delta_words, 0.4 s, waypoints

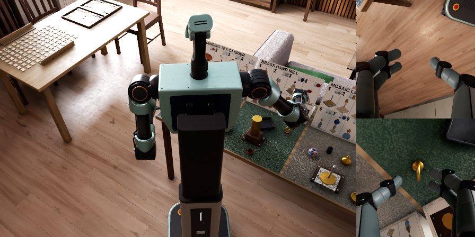R 614 1459 1305, 0 100 -1, -35 0 94, 41, tips 0 -30 145, 12 28 146, -12 28 146. L -226 1357 1262, -11 99 13, 22 15 -96, 44, tips 0 31 146, 12 -30 147, -12 -30 147. Base. Camera 1546, -3 73 69, 100 5 0

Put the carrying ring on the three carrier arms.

R left 1 down 68 away 4 tipaway 0 open 1t500500500i500500500m500500500 L right 0 close 1t500500500i500500500m500500500 B500500500
